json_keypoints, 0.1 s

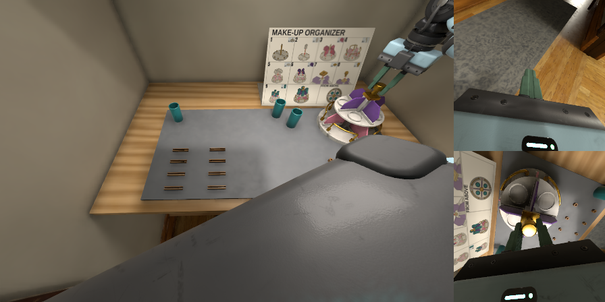R 380 -674 992, 0 0 -100, -99 -11 0, 28. L -161 268 388, -82 0 -57, 0 100 0, 0. Base. Head -25 56. Camera 182 -29 1288, 51 -24 -83, -42 -91 0
{"right": {"points": [380.1, -674.1, 1111.8, 404.2, -671.7, 991.8, 356.3, -677.1, 991.8]}, "left": {"points": [-62.6, 267.3, 456.8, -161.1, 277.6, 388.2, -161.2, 257.6, 388.3]}, "base": [0.0, 0.0, 0.000], "head": [-0.437, 0.977]}

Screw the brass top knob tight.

{"right": {"points": [380.0, -676.1, 1110.8, 390.8, -679.7, 990.9, 372.2, -672.6, 990.7]}, "left": {"points": [-62.6, 267.1, 456.9, -161.0, 277.7, 388.4, -161.1, 257.2, 388.4]}, "base": [-0.1, 0.0, 0.000]}
